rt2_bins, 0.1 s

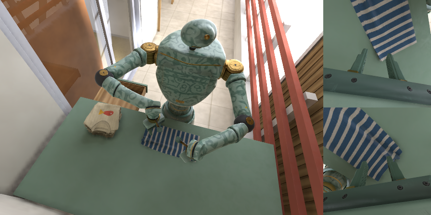R 438 -100 915, 7 8 -99, 77 -64 0, 44. L 520 105 916, -27 -8 -96, -77 62 16, 44. Base. Camera 886 12 1811, -57 -11 -82, -25 97 5

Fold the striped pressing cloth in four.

0 123 134 130 129 128 115 153 127 122 130 127 125 115 153 128 128 128
